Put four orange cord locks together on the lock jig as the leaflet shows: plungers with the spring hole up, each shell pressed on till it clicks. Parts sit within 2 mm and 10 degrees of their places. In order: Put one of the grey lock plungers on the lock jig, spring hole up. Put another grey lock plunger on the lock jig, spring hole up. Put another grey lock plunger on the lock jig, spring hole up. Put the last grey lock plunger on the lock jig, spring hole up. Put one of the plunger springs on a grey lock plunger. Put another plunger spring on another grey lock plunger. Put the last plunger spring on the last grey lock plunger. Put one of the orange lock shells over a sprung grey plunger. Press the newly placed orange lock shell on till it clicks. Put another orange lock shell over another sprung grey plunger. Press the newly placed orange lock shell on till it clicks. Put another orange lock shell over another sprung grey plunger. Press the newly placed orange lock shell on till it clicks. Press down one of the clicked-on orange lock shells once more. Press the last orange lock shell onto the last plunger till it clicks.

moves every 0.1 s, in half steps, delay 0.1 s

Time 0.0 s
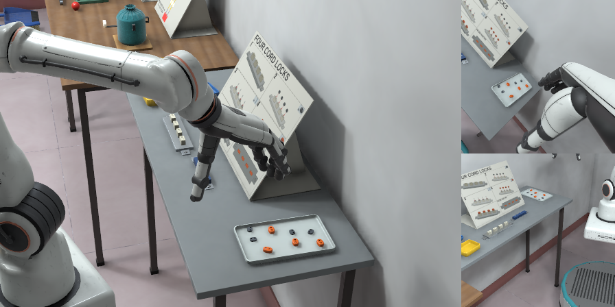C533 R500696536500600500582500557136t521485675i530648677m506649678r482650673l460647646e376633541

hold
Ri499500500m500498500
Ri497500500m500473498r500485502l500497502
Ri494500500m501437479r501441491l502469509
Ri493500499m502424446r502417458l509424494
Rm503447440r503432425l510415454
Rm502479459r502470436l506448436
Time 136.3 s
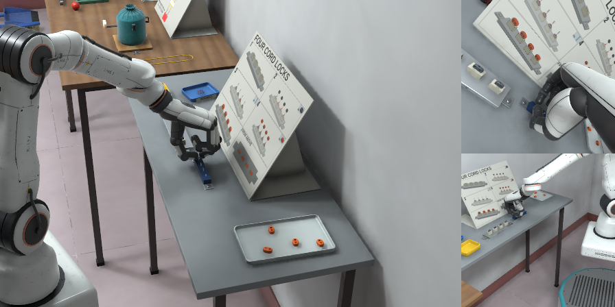C533 R481761652512598482596493526000t524556654i527577657m508561605r486557594l470555585e398648572

Rt500503500
R499498498t500500499i500499499
Rt500502499i500497499m500501497r500500497l500501497
Rm500500496r500500496l501501496
Ri500497499m500500495r500500496
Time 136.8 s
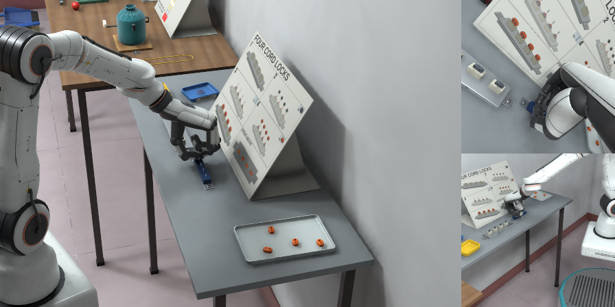C533 R481761652512598482596493526000t524557654i527575657m509562602r486557591l470556582e398648572

R499498498m500500496r500500496l500501497
Rt501503499m500500496r500501497l500501497
Ri501497498m500500496r500501496l500501497
Rm500500496l500501497
Rm500501497r499501497
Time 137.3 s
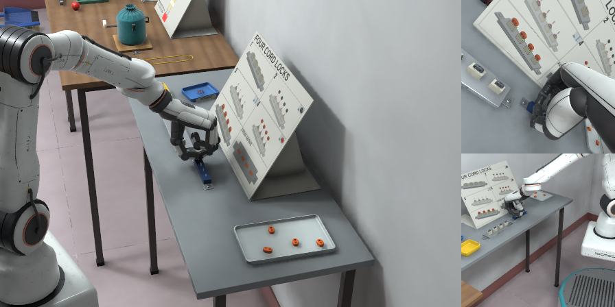C533 R481761652512598482596493526000t524557655i527574657m509562596r486558586l469558577e398648572

Ri500498499m500501499
Rm500500501r500501500l501499501
hold
Rt500502499r500500501
Rm500500501
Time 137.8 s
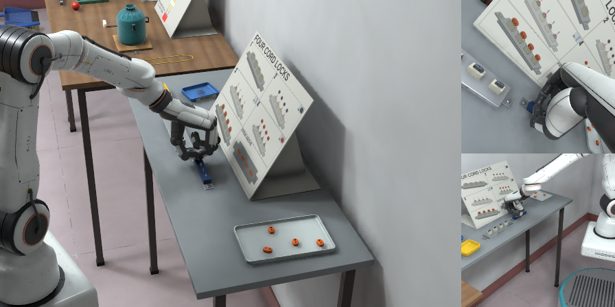C533 R481761652512598482596493526000t524557655i527575657m509562596r486559585l470557577e398648572

hold
Rt500503499
hold
Rm500501499r500500499
Rr500501499l500501499
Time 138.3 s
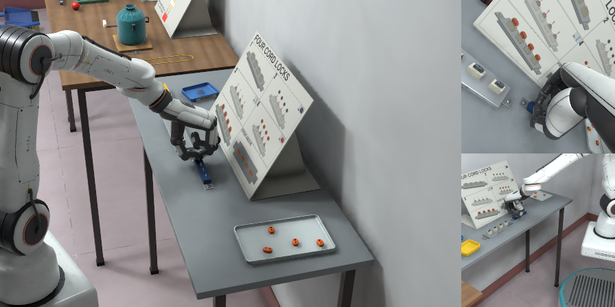C533 R481761652512598482596493526000t524557655i527575657m509563595r486559585l470557577e398648572

hold
Rt500501499i500499499m500499502r500500501l500500501
Rt500497499i499504499m500498505r500499503l501498505
Rt500494500i499507499m500500505l500499505
Ri499506500m500500503r500500503l500501504
Rm500500503r500500503l500500503
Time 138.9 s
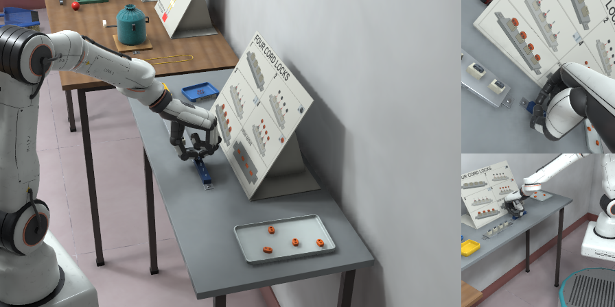C533 R481761652512598482596493526000t524553654i526580656m509562600r486558588l469556581e398648572

Rm500500503
Rm500500503r500500503
Rm499500503r500500503l501499501
hold
Rr500499502
Rm500501501
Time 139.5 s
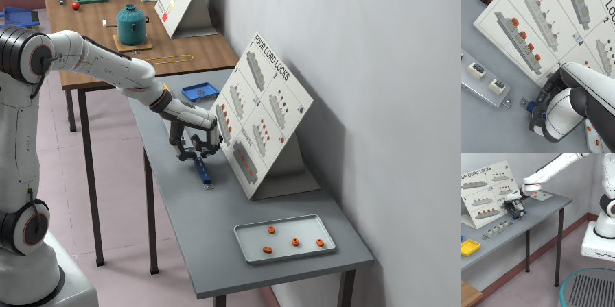C533 R481761652512598482596493526000t524551655i525583657m509561605r486557594l470555584e398648572

hold
R501498496
hold
Ri500499500
Ri501499500
R499498498m499500500
Rt500503500i501497500
Rt500505500i500495500
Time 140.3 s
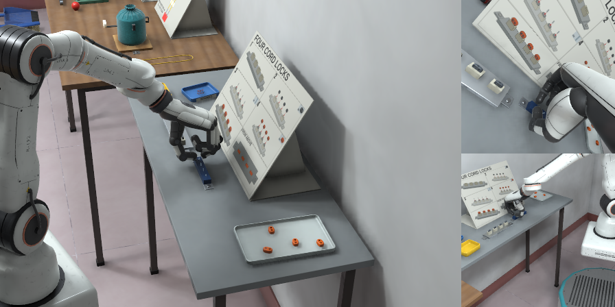C533 R481761652512598482596493526000t524552655i527582657m508562605r486557594l470555584e398648572

Ri500495500
Rt500504500i500494500
Rt500504500i501495499
Rt500499500i500498499
Rt501502499i501496498m500501498r500500498l500500498
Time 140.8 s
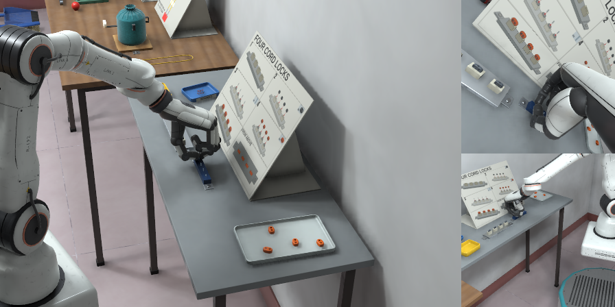C533 R481761652512598482596493526000t524557655i527576657m508561605r486557594l470555584e398648572

Rm500500496r500500496l501501497
Rm500500495r500500496l501501496
Rt500502499i500498499m500500496r500500496l501501497
Rm500501496r499501496l500501497
Rm501500498
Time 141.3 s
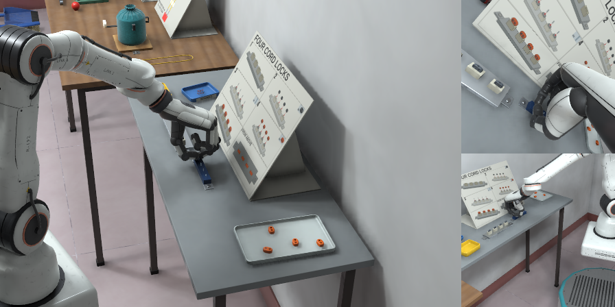C533 R481761652512598482596493526000t524557654i527575657m508562598r486557588l470557579e398648572

Rt501504498i501496498
Rt501506497i501494497m501500497r500501497l500501498
Ri500494497m500500496r500501496l500501497
Rm500500496r500501496l500501497
Rm500500496r500501496l500501497
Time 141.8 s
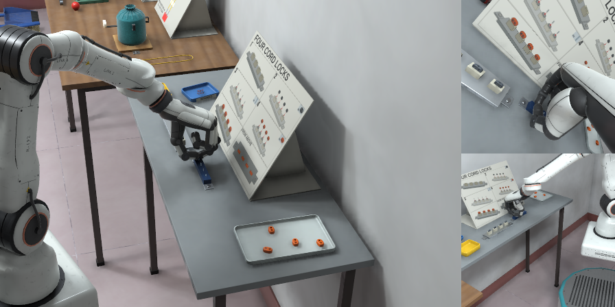C533 R481761652512598482596493526000t524557654i526574657m509562594r486559583l469558575e398648572

Rm500501496l500501497
Rt501507497i501494496r500502498
Rt502508496i502492495m500501498
Rm500501499r499502499
hold
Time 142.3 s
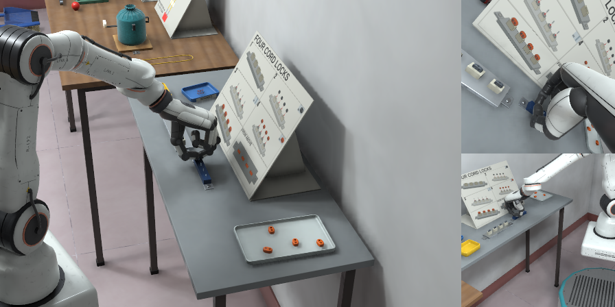C533 R481761652512598482596493526000t525557654i527574657m509564589r486561580l469559573e398648572

Rt501509496
hold
hold
hold
R499498498r500500499
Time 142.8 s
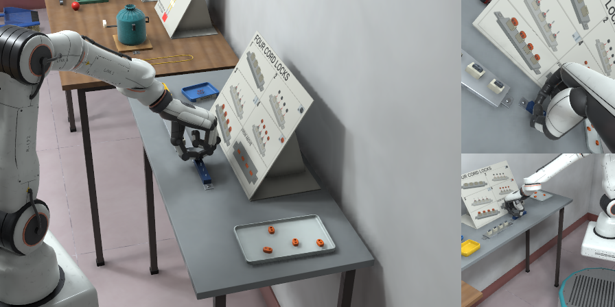C533 R481761652512598482596493526000t524558654i527574657m509564589r485561580l468559573e398648572

hold
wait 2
R499496498
R499494498
R499492498
R499492498
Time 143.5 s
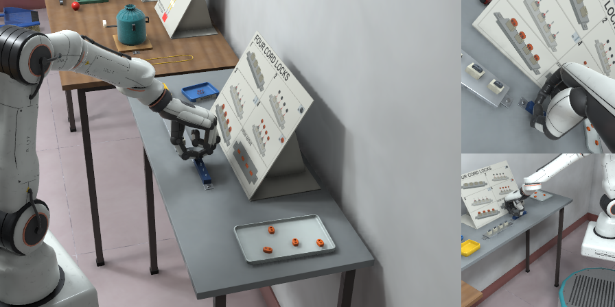C533 R481760651512598482596493526000t524558654i527574657m509564589r485561579l468559572e397648571

R499494498
R499494498
hold
hold
hold
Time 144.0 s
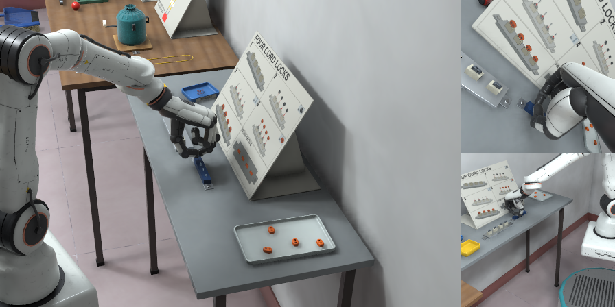C533 R481759651512598482596493526000t524558654i527574657m509564589r485561579l468559572e397648571

R501496497
R501492497
R499488498
R497486499
R499476503
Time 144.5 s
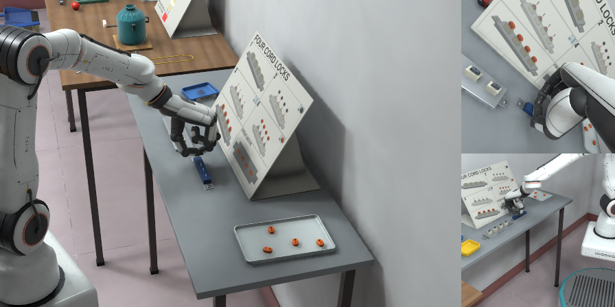C533 R481758651512598482596493526000t524558654i527574657m509564589r485561579l468559572e396648570

R496468508
R487472523
R478482541
R472492556498500501500
R470498561
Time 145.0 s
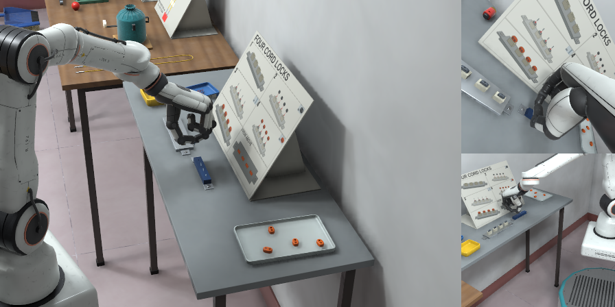C533 R477752660512598482596493526000t524558654i527574657m509564589r485561579l468559572e396648573

R469500559
R473498553
R479498543
R484500533
R491502518
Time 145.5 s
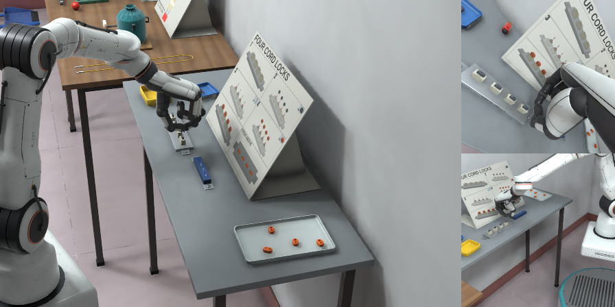C533 R470752674512597481596493526000t524558654i527574657m509564589r485561579l468559572e398651583

R496504508
R498502501
hold
hold
hold
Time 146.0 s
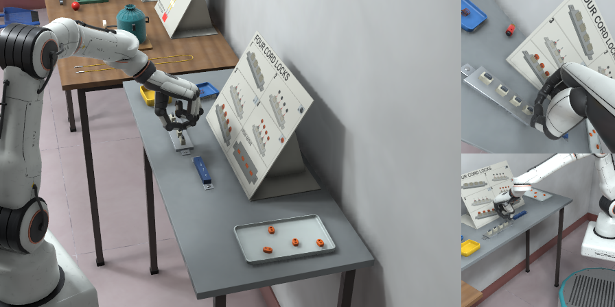C533 R469753675512598482596493526000t524558654i527574657m509564589r485561579l468559572e398652584

hold
R499500498501500497500
R499502498503500495500
R497502497504500492500
R497502497503500491500
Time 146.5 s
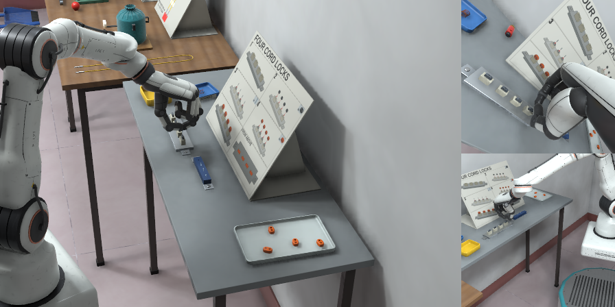C533 R469754675515597483596489526000t524558654i527574657m509564589r485561579l468559572e397652583

R497502497503500489500
R499504496503500489500
R499504496503500491500
R497502497502500493500
hold
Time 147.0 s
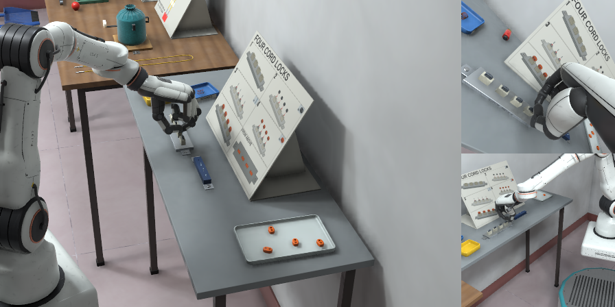C533 R469755675524596485595480526000t524558654i527574657m509564589r485561579l468559572e396651583

hold
hold
R501498497
R503500497
R503500497
R501500497
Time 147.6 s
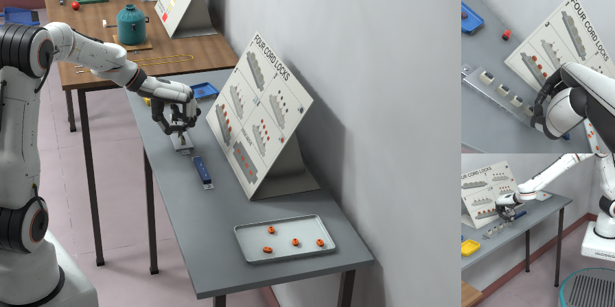C533 R469755675524596485595480526000t524558654i527574657m509564589r485561579l468559572e396651583

R499500498
R499502498
hold
R501500497
R501500497
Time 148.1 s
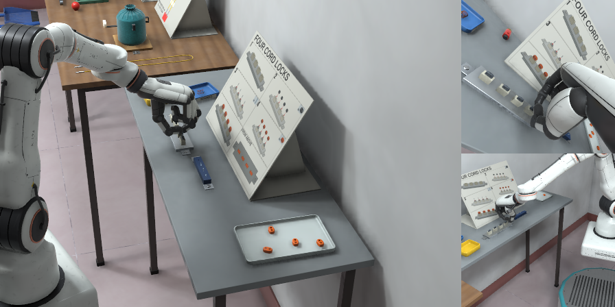C533 R469756675524596485595480526000t524558654i527574657m509564589r485561579l468559572e396652584

hold
R499500496
hold
R499500498
R499498498
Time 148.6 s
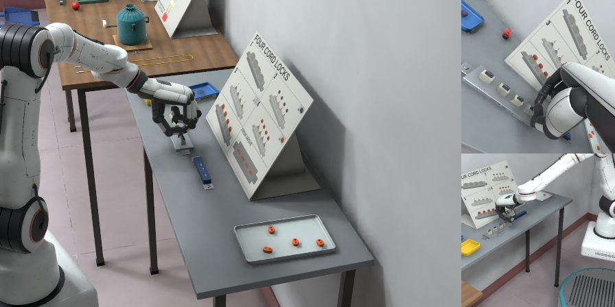C533 R469756675524596485595480526000t524559654i527574656m509564589r485561579l468559572e396652584

Rt501504498i500495497m500500501r500500501
Rt501502499i500497498m500499504r500499503l501499503
R501498497m500499505r500498504l501498504
Rm500499505r500498504l501498504
Rt501504499i501495498m500500504r500499503
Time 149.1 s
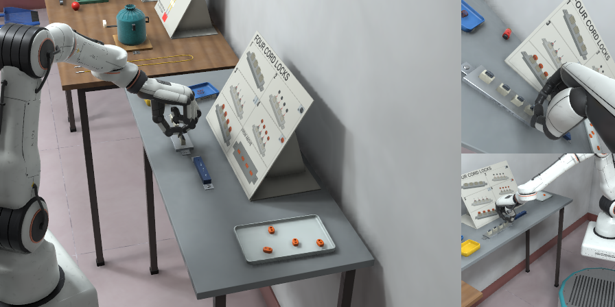C533 R470756675524596485595480526000t524558654i527575657m509563593r486559583l469558576e396652584

Rt501504498m500500502r500500501l501500501
Rt501501499i500498499m500500499r500501499l501501499
R499492498502500499500t501500499i500499499m500500499r500500499l501500500
R499482498504500499500t501497500i500504499m500500503r500500503l501500502
R499476498504496499500t500493501i499508500m500500503r500498507l501498505
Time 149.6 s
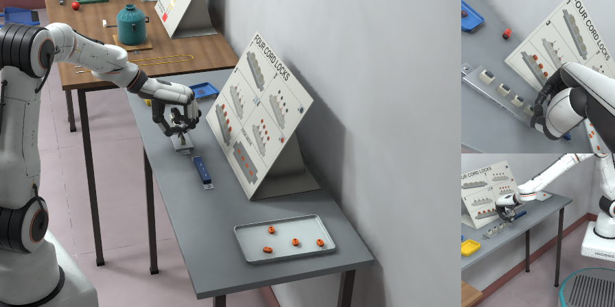C533 R470755675525596486594479526000t524557654i527575657m509563595r486559584l470557577e396651583

R497480497501488497500t500493500i499509500m500497507r500500505l501497505
R497486497501478497500t500495500m500498506r500500503l501498504
R497488499503470497500r500500503l500500503
R499488498503464497500m500501503
R497488497503460497500r500499502
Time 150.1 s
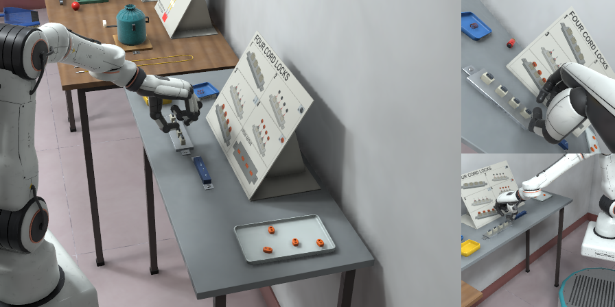C533 R469751676529595493588477542002t524550654i526584657m509560603r486558592l470555584e394648574

R499490496503458497500m499501502r500499501
R499490496503456497500t500501500
R499492496503456497500
R499492496503454497500
R499494496503454497500
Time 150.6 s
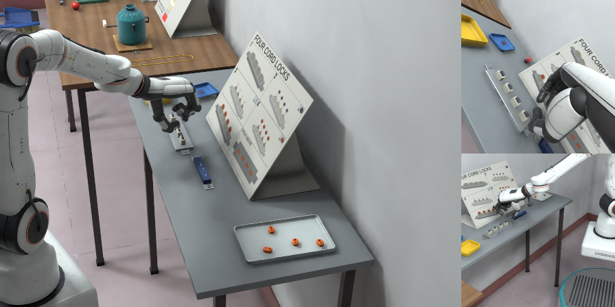C533 R469749676533594506563473573001t524550654i526585657m509561605r486557594l470555584e391646562

R501492496504454499500
R501494496502450499500
R501494497501450497500
R501496497501450497500
R502496499502448499500
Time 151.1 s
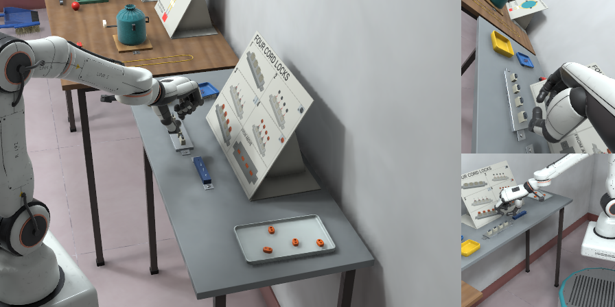C533 R468748677530593521523471593001t524550654i526585657m509561605r486557594l470555584e392646560

R504496499502446499500
R504500499502444499500
R504500499501442497500
R504502499499440496500
R504502501499438496500
